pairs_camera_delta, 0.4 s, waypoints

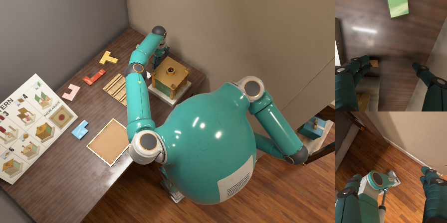R 328 141 1536, -25 9 96, 97 8 24, 126, tips 0 -75 146, 12 74 147, -12 74 147. L -33 -287 1458, 4 40 92, 53 -78 32, 95, tips 0 56 145, 12 -56 147, -12 -55 146. Base. Camera 2012, 3 -43 -90

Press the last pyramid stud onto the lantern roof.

R: position x=+0 y=+0 z=+0 thumb thumb_x=+0 thumb_y=+0 thumb_z=+0 index index_x=+0 index_y=+0 index_z=+0 middle middle_x=+0 middle_y=+0 middle_z=+0 | L: position x=-6 y=+5 z=-8 rotation rx=-0.5 ry=-0.3 rz=+0.0 grip=-31 thumb thumb_x=+0 thumb_y=-14 thumb_z=-2 index index_x=+0 index_y=+19 index_z=-9 middle middle_x=+0 middle_y=+21 middle_z=-12
